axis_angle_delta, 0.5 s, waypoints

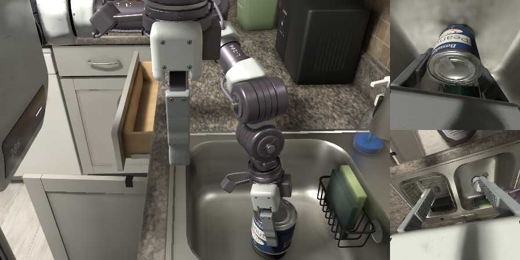R 383 -121 436, 0 0 -100, 0 100 0, 104. L 582 17 78, 25 -9 -97, 34 94 0, 89. Camera 392 -479 681, 2 82 -58, 100 -3 0

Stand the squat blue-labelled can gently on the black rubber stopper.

right position: 0.0 0.0 0.0; rotation: -0.25 -0.97 0.02 0.1
left position: 0.0 0.0 0.0; rotation: 0.51 0.85 -0.13 0.1; gripper: 10.0
